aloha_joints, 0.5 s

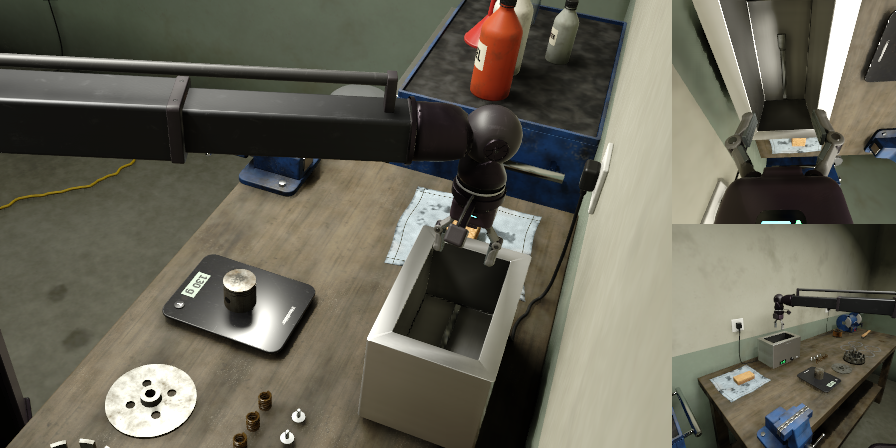R joints -67 247 251 0 -90 -68, 432 898 1132, -1 0 -100, -71 -71 1, 60. Torso joints 827. Camera 1058 395 1807, -70 34 -63, 39 92 6
[-1.167, 0.247, 0.251, 0.005, -1.578, -1.191, 0.86, 0.827]

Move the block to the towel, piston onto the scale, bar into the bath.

done
